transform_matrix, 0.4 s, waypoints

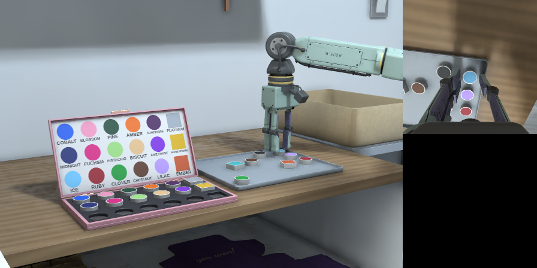R 754 -70 36, 0 0 -100, 10 -99 0, 39. Base. Camera -332 812 345, 84 -50 -20, -52 -86 -1
matrix: 0.995 0.103 0.001 0.754 0.103 -0.995 0.002 -0.070 0.002 -0.002 -1.000 0.036; gripper: 0.039
base: 0.000 0.000 0.000

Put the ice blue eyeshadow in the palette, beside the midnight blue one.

matrix: 0.994 0.112 0.001 0.754 0.112 -0.994 0.002 -0.070 0.002 -0.002 -1.000 0.031; gripper: 0.027
